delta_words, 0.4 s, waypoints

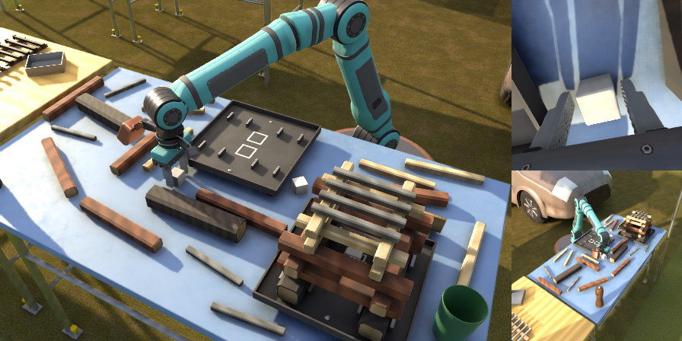R -222 830 879, 0 100 0, -51 0 -86, 52. Base. Camera 849, 0 68 74, 100 1 0

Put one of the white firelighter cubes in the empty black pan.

R left 1 up 1 near 1 tipaway 0 close 22
